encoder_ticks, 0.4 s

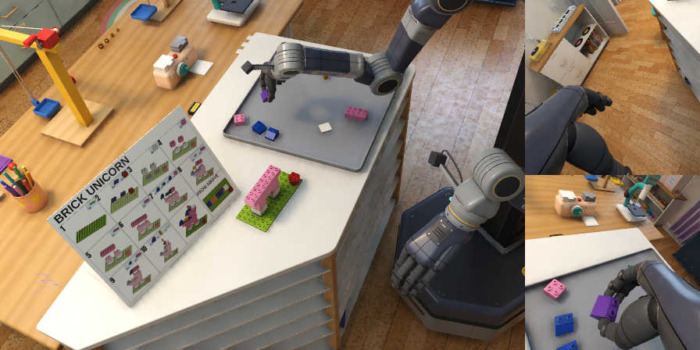R joints 36 32 -23 89 -28 -107 86, 462 -470 126, 19 -8 -98, -32 -95 1, 26, tips 15 28 124, 24 69 125, 6 69 125, -10 42 56, -22 41 51. L joints 46 52 -52 108 35 -98 26, 516 231 235, 0 0 -100, -100 0 0, 96, tips 15 12 123, 21 -106 124, 4 -106 125, -13 -107 122, -28 -104 102. Torso joints 573. Base. Camera 909 553 1139, -22 -59 -78, -86 49 -14
2463,2408,1788,3060,1733,830,3021,26,15,28,124,24,69,125,6,69,125,-10,42,56,-22,41,51,2570,2644,1457,3271,2442,930,2345,96,15,12,123,21,-106,124,4,-106,125,-13,-107,122,-28,-104,102,573,0,0,2048

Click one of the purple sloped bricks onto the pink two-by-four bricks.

2380,2419,1727,3066,1781,843,3010,12,17,45,118,23,59,123,6,61,122,-10,42,56,-21,40,52,2570,2644,1458,3272,2443,930,2345,96,15,12,123,21,-106,124,4,-106,125,-13,-107,122,-28,-104,102,572,0,0,2048
